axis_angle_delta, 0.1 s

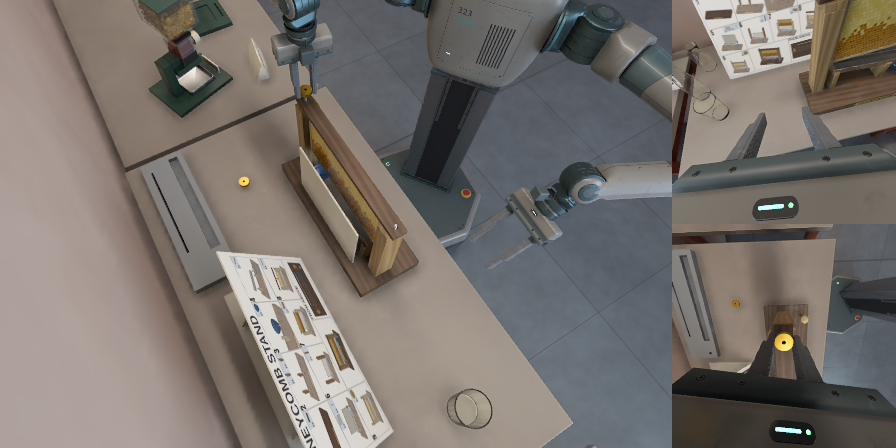R 419 -357 359, 0 0 -100, -69 72 0, 31. L 599 194 238, 54 -44 -72, -67 -74 -4, 66. Base. Camera 1086 12 1178, -39 -16 -91, -40 91 1

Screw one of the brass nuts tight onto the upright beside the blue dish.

right position: 0.0 0.0 -0.7; gripper: 2.4
left position: 0.0 0.0 0.0
base: 0.0 0.0 0.0
